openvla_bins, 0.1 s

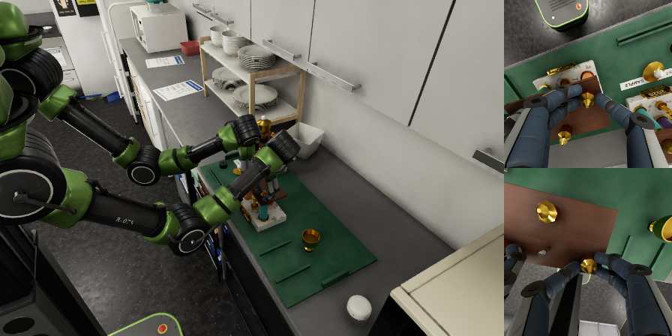R 38 86 1013, 1 78 62, 70 44 -56, 19, tips 0 -19 145, 12 18 147, -12 17 146. L -18 17 1100, 0 78 62, -6 -62 78, 20, tips 0 19 145, 12 -17 146, -12 -18 147. Base. Camera 1856, -1 -78 -62

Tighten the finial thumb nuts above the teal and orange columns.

128 129 129 128 128 128 38 128 128 128 128 128 128 128 128 128 128 128 128 128 128 128 39 128 128 128 128 128 128 128 128 128 128 128 128
